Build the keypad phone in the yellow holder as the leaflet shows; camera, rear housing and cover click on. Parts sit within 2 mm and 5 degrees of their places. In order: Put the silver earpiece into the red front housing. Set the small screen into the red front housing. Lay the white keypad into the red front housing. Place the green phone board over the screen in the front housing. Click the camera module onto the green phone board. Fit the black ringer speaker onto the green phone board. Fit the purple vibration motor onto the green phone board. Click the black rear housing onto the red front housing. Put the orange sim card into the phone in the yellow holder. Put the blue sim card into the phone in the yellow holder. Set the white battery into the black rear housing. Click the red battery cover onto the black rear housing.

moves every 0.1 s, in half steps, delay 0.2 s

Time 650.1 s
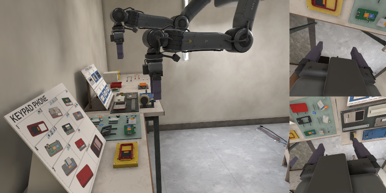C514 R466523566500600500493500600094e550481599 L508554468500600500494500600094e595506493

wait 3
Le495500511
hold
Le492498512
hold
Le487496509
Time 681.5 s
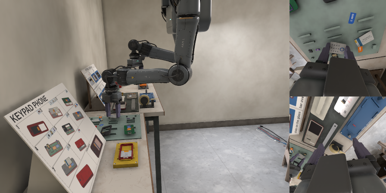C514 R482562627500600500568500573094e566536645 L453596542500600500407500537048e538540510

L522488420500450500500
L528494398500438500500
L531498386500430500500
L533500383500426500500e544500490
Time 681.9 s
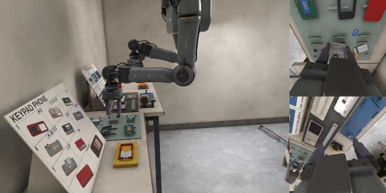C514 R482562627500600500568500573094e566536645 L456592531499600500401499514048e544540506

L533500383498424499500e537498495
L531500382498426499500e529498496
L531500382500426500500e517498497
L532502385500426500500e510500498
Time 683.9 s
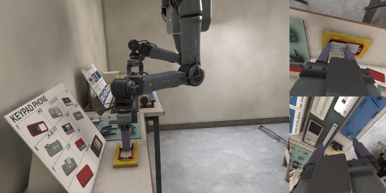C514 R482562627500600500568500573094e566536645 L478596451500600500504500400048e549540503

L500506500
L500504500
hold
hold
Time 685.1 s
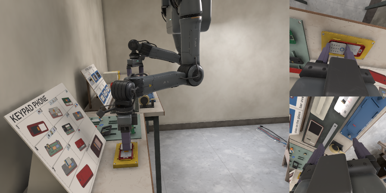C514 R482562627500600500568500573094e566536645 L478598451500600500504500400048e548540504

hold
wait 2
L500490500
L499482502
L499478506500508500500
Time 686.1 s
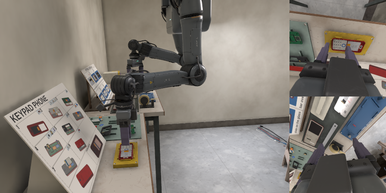C514 R482562626500600500568500573094e566536645 L477593454500600500493500400054e551540502

L499498572500576500500
L498500574500580500500
L498502574500580500500
L498502574500578500500
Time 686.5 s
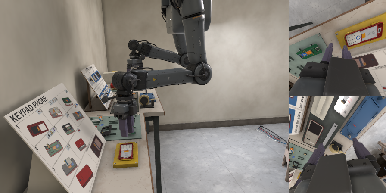C514 R482562627500600500568500573094e566536645 L477592469500600500444500417033e558540506

L498500574500576500500
L499504568501570498500
L498510556503560499500
L499518539502542501500
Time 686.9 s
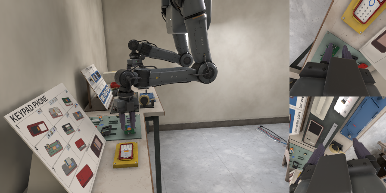C514 R482562627500600500568500573094e566536645 L477592485500600499407500462033e564539507

L500520524500524500500
L501516512500510500500
L499508502
hold
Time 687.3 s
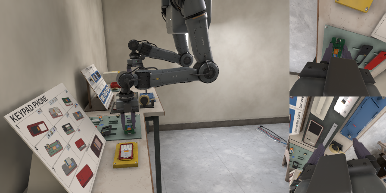C514 R482562627500600500568500573094e566536645 L477596493500600500401500490033e566538508

L500500500500500500500
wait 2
L501506498
L501510498
L500512500
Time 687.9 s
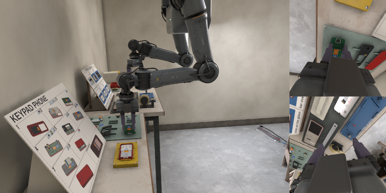C514 R482562627500600500568500573094e566536645 L477596493500600500400500490033e566538508

L500510500
L500508500
L502506501
hold
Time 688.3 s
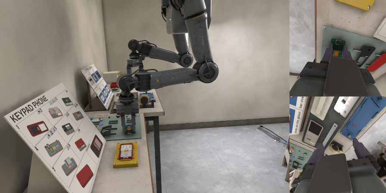C514 R482562627500600500568500573094e566536645 L477599493500600500400500490033e566538509

hold
hold
L500500500500500500489
hold
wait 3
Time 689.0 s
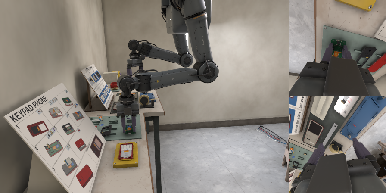C514 R482562627500600500568500573094e566536645 L477599493500600500400500490033e566538509

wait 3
L500494500
L500488500
L500482500
L498480499
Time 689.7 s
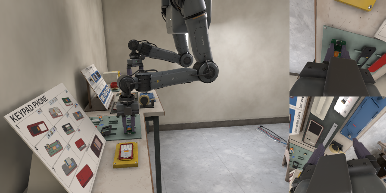C514 R482562627500600500568500573094e566536645 L477599493500600500400500490022e566538509

L499486497
hold
hold
L500494500
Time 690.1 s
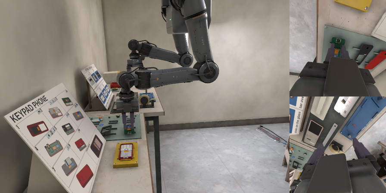C514 R482562627500600500568500573094e566536645 L477595492500600500400500490022e566538508

L500488500
L500488500
L500490500501500498511
L499496502
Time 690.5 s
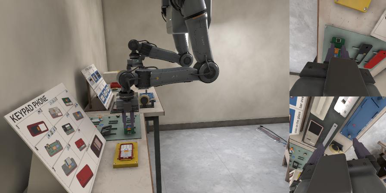C514 R482562627500600500568500573094e566536645 L477594492500600500400500490022e566538508

L499504502501500498500
L502514501
L502520501
L500516500
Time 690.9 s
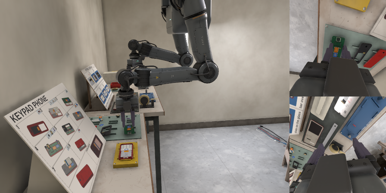C514 R482562627500600500568500573094e566536645 L477593493501600500400501490033e566538508

L500510500
hold
hold
hold
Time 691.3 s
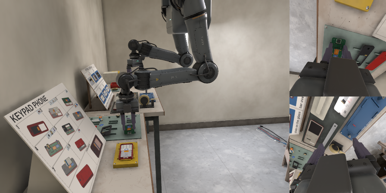C514 R482562627500600500568500573094e566536645 L477596493501600500400501490033e565538509

L499504502
L499508502
L500510500
L500510500
L500510500
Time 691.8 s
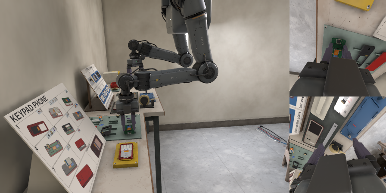C514 R482562627500600500568500573094e566536645 L477597493501600500400501490033e565538509

L500506500
L500502500
hold
hold
